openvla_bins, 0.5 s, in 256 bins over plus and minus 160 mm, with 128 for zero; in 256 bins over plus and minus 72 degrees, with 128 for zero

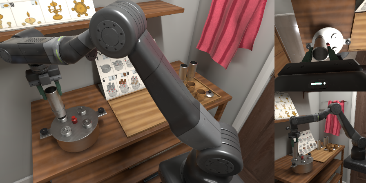R -350 11 699, 1 78 63, 89 -29 35, 49. Base. Camera 703, -1 -78 -63

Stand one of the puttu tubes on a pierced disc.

128 136 134 128 128 128 83 128 128 128
